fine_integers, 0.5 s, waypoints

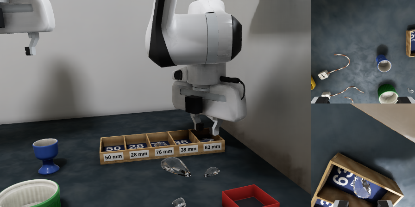R 685 -301 48, 0 0 -100, -77 -64 0, 34. L 633 120 250, 0 0 -100, 0 -100 0, 80. Camera 3 -205 267, 97 3 -22, 2 -100 -4
68469,-30079,4819,-28395,13390,56,3374,63320,11966,24962,-31416,-17,-3,8000

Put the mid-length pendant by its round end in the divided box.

68664,-30011,1709,-28291,13616,62,3374,63329,11970,24958,-31415,-13,-2,8000
